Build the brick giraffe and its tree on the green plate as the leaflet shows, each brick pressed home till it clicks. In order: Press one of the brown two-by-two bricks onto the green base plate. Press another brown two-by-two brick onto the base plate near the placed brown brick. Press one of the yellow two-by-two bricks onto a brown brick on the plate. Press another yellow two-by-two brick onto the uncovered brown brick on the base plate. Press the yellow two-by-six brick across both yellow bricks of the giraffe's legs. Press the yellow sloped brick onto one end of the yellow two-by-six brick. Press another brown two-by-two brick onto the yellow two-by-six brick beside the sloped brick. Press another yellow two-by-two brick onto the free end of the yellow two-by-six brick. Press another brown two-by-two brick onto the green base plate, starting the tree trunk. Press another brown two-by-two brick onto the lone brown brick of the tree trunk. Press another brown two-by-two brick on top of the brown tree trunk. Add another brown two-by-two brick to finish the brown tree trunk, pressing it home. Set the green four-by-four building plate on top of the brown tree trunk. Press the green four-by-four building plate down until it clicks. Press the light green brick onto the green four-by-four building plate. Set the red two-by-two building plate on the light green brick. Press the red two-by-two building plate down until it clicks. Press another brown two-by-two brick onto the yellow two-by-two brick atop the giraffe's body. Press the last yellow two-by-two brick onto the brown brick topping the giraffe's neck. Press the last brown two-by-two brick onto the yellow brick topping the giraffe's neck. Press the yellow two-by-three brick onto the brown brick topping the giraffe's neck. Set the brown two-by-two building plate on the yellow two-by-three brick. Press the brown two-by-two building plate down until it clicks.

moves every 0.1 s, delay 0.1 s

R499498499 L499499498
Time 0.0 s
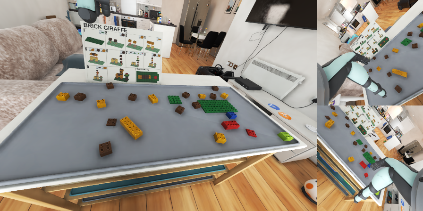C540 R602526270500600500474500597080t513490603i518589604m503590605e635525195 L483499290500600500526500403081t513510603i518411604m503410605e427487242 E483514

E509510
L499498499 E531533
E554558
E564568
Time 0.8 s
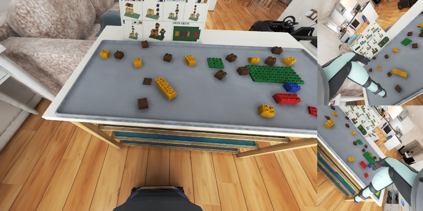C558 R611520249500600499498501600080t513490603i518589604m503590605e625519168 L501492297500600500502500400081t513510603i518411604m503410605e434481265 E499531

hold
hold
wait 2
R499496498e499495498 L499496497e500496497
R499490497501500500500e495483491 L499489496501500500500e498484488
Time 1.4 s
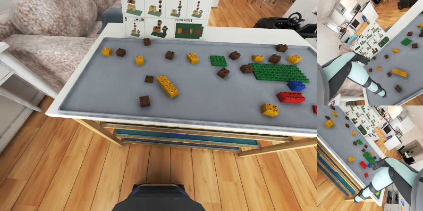C559 R611520248500600499499501600080t513490603i518589604m503590605e624519167 L501492297500600500501500400081t513510603i518411604m503410605e435481265 E500531

R499483495e494472487 L499481495e497473483
R499477495501500500500e498466489 L498475494e497468482
R499473496e503467495 L499473496501500499500e499467483
R499472499e508472501 L499472499e501469485
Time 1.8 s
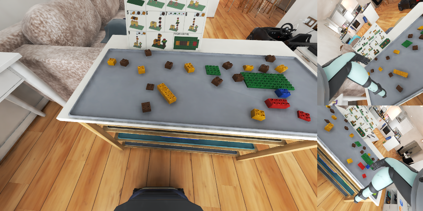C556 R611523253500600501499499600080t513490603i518589604m503590605e622520168 L501494301500600501501501400081t513510603i518411604m503410605e433481264 E500531

R500476501e509476503 L499476500500500500500e502474489
R499479500e508479502 L499480500e501477492
R499481499e508481501 L499482500e500478493
R499480499e508480501 L498480499e501477493
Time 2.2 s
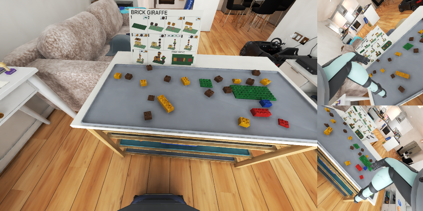C552 R611527260500600501499499600080t513490603i518589604m503590605e625522175 L501498309500600501501501400081t513510603i518411604m503410605e434482265 E500531

R498478499e507478502 L498479499e501477493
R498479500e507478502 L499480499e502478494
R499479500e506478502 L499480500e503478494
R499480500e506479502 L499481501e502479495
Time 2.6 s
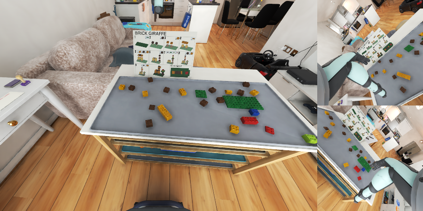C548 R611532268500600501499499600080t513490603i518589604m503590605e628526184 L501503317500600501501501400081t513510603i518411604m503410605e434485269 E500531

R499480500e506478502 L499481501e502479495
R499478501e505476503 L499480501e503478495
R499480501e505477502 L498482501499500500500e503480495
R499485501e504479501 L498487501e502482497
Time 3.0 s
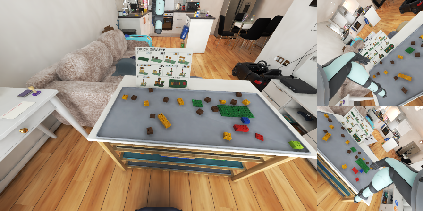C544 R611536276500600501499499600080t513490603i518589604m503590605e630530191 L501508325500600501501501400081t513510603i518411604m503410605e435488273 E500531

R499492501499500499500e503486502 L499493502e501489499
Re502495503 L499498501
R498499500 L499500501
hold
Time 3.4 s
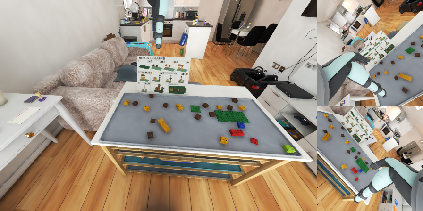C543 R611541281500600499499501600080t513490603i518589604m503590605e631530196 L501513330500600500501500400081t513510603i518411604m503410605e435490276 E500531

hold
hold
L497505497t500496501i500504501m500504500
L496516498500499500500t500490501i500510501m500510500
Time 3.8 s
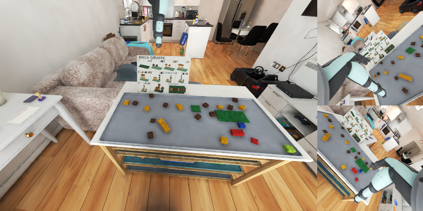C543 R610540280501600500499500600080t513490603i518589604m503590605e631530195 L501513330500600500501500400081t513510603i518411604m503410605e435489276 E500531

L495528499t500489501i500512501m500512500
L495536500500498499500t500488500i500511500m500512500
L494543500500497499500t500495500i500502500m500501500
L493547500500497500500t500481500i500511500m500506500
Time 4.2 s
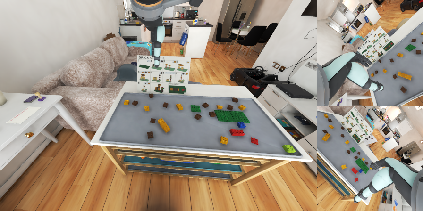C543 R610540280500600500499500600080t513490603i518589604m503590605e631530195 L499528330500600500503500400061t513497605i518425606m504424605e431493278 E500531

L494549499500497500500t500498500i500501500m500501500
L494549499500497500500t501486499i500509500m500506500
L493549500500497500500t500506500i500497500m500501500
L493549500499497500500t500506500
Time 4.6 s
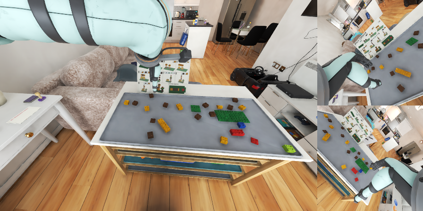C543 R610540280500600500499500600080t513490603i518589604m503590605e631530195 L497551330500600500508500400046t513487605i518431606m504427605e427499283 E500531

L493549500499497500500
L494549500500496500500
L494549500501496500500
L493549500500497499500
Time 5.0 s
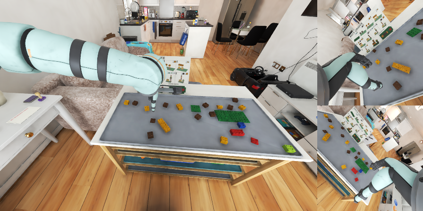C543 R610540280501600500499500600080t513490603i518589604m503590605e631530195 L494573331500600500514500401055t513494605i518427606m504427605e427508289 E500531

L493550500500497499500
R499498499 L494549500500497500500
L494547499500497500500
L494545499
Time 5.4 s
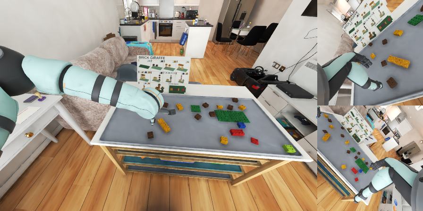C543 R611540280501600500499500600080t513490603i518589604m503590605e631530195 L492596331500600499518499402055t513494605i518427606m504427605e429520294 E500531

L495539500501499500500
L497531500501499500500
L498521499
L499512498
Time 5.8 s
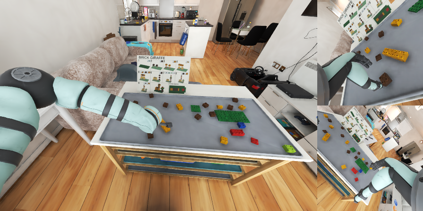C543 R611540280501600500499500600080t513490603i518589604m503590605e631530195 L491613332500600500520500402055t513494605i518427606m504427605e430531298 E500531

L499505499
hold
hold
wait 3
L498497499
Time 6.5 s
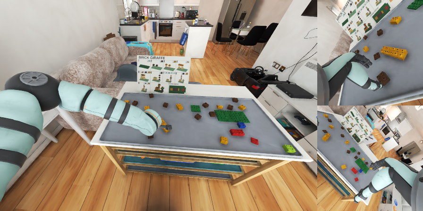C543 R611540280501600500499500600080t513490603i518589604m503590605e631530195 L490616331500600500520500402055t513494605i518427606m504427605e431534299 E500531

hold
L499497498
hold
hold
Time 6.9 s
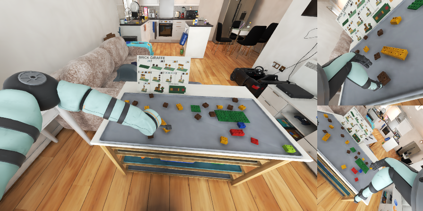C543 R611540280501600500499500600080t513490603i518589604m503590605e631530195 L490615331500600500520500402055t513494605i518427606m504427605e431534299 E500531

hold
L499499499
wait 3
L498505499
L497513500
L496519500500499500500
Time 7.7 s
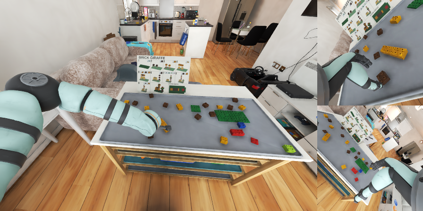C543 R611540280500600500499500600080t513490603i518589604m503590605e631530195 L490617331500600500520500402055t513494605i518427606m504427605e431534299 E500531

L496521499
L497520499
L498517499
L499512499
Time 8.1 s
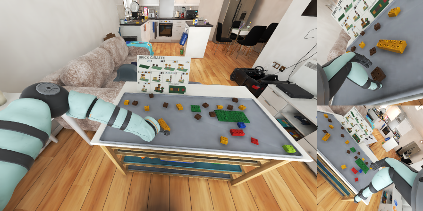C543 R611540280501600500499500600080t513490603i518589604m503590605e631530195 L489627331500600500521500402055t513494605i518427606m504427605e431541300 E500531

L499507499
L499502499
hold
hold
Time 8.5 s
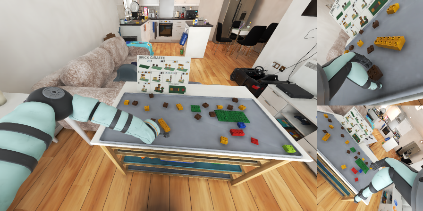C543 R611540280501600500499500600080t513490603i518589604m503590605e631530195 L489630331500600500521500402055t513494605i518427606m504427605e432545300 E500531

Lt500496500i500504500m500506500
Lt500490500i500509500m500511500
Lt500489500i500510500m500512500
Lt500490500i500509500m500505500
Lt500497500m500504500
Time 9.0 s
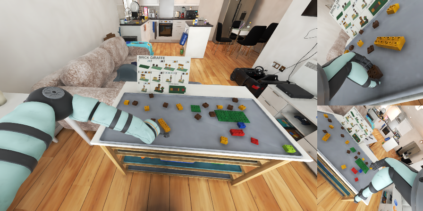C543 R611540280501600500499500600080t513490603i518589604m503590605e631530195 L489630331500600500521500402037t513486605i518435606m504437605e432544300 E500531

Li500502500m500501500
Lt500495499i500505499m500504499
Lt500498500i500501500m500501500
hold
Lt500499500
hold
